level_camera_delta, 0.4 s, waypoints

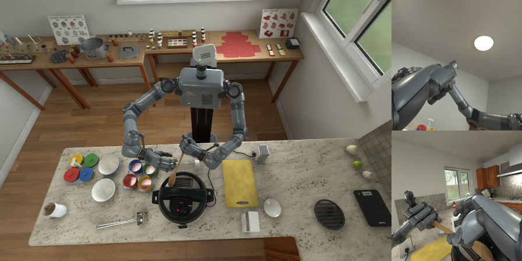R -136 863 344, 82 55 19, 47 -43 -77, 45, tips 17 16 124, 26 77 125, 6 77 125, -15 78 121. L -90 841 462, -64 5 77, 56 71 42, 0, tips 57 -99 77, 25 -46 56, 6 -44 54, -14 -43 52. Base. Camera 1272, -1 86 51, 100 1 0

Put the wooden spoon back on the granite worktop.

R520499505498491524496t500501500i500500500m500499500r500498500 L500501500t500500500i500498499m500498499r500499498 B500500500
